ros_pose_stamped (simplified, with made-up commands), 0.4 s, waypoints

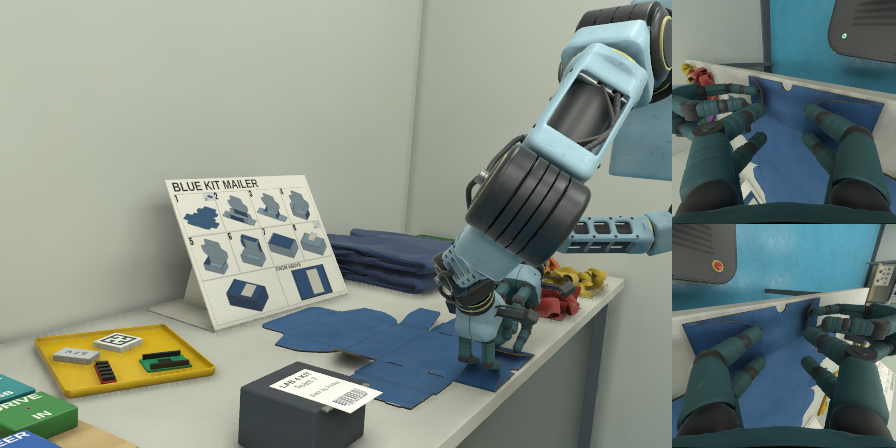R 290 -6 50, -10 70 -71, -10 70 71, 43, tips 19 -31 132, 19 28 131, -19 28 131, -19 -29 131. L 274 78 50, 10 -70 -71, -10 70 -71, 39, tips 18 28 131, 19 -28 131, -19 -28 131, -19 29 131. Base. Camera -199 1068 392, 63 -76 -15, -76 -64 6
right_pose: {position: {x: 0.2896, y: -0.0058, z: 0.0496}, orientation: {x: 0.067, y: -0.921, z: -0.383, w: 0.026}}
right_gripper: {position: 0.0426}
right_thumb: {thumb_x: 0.0188, thumb_y: -0.0305, thumb_z: 0.1317}
right_index: {index_x: 0.0186, index_y: 0.0282, index_z: 0.1307}
right_middle: {middle_x: -0.0186, middle_y: 0.0277, middle_z: 0.1307}
right_ring: {ring_x: -0.0186, ring_y: -0.0288, ring_z: 0.1308}
left_pose: {position: {x: 0.2741, y: 0.0785, z: 0.0499}, orientation: {x: -0.065, y: 0.922, z: -0.382, w: 0.025}}
left_gripper: {position: 0.0394}
left_thumb: {thumb_x: 0.0182, thumb_y: 0.0281, thumb_z: 0.1311}
left_index: {index_x: 0.0186, index_y: -0.0275, index_z: 0.1310}
left_middle: {middle_x: -0.0186, middle_y: -0.0277, middle_z: 0.1310}
left_ring: {ring_x: -0.0186, ring_y: 0.0291, ring_z: 0.1312}
base: {forward: 0.0000, left: 0.0000, turn_left: 0.000}

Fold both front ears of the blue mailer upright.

right_pose: {position: {x: 0.2896, y: -0.0058, z: 0.0495}, orientation: {x: 0.064, y: -0.921, z: -0.384, w: 0.023}}
right_gripper: {position: 0.0397}
right_thumb: {thumb_x: 0.0178, thumb_y: -0.0273, thumb_z: 0.1308}
right_index: {index_x: 0.0186, index_y: 0.0285, index_z: 0.1307}
right_middle: {middle_x: -0.0186, middle_y: 0.0278, middle_z: 0.1306}
right_ring: {ring_x: -0.0186, ring_y: -0.0290, ring_z: 0.1310}
left_pose: {position: {x: 0.2744, y: 0.0788, z: 0.0497}, orientation: {x: -0.062, y: 0.922, z: -0.380, w: 0.026}}
left_gripper: {position: 0.0395}
left_thumb: {thumb_x: 0.0182, thumb_y: 0.0279, thumb_z: 0.1312}
left_index: {index_x: 0.0186, index_y: -0.0276, index_z: 0.1311}
left_middle: {middle_x: -0.0186, middle_y: -0.0277, middle_z: 0.1312}
left_ring: {ring_x: -0.0186, ring_y: 0.0276, ring_z: 0.1307}
